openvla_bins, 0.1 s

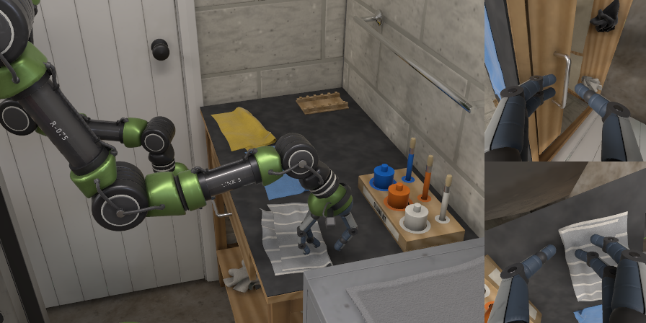R 183 177 1212, 4 85 52, -100 2 4, 40, tips 0 -23 145, 12 46 146, -12 22 147. L -103 101 1533, 69 53 50, -69 68 23, 28, tips 0 23 145, 12 -22 146, -12 -22 147. Base. Camera 1649, -5 -85 -53

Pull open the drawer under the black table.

128 128 128 128 128 128 81 128 128 128 128 128 128 128 128 128 129 129 129 129 129 127 49 128 126 127 128 131 127 128 130 127 128 128 128
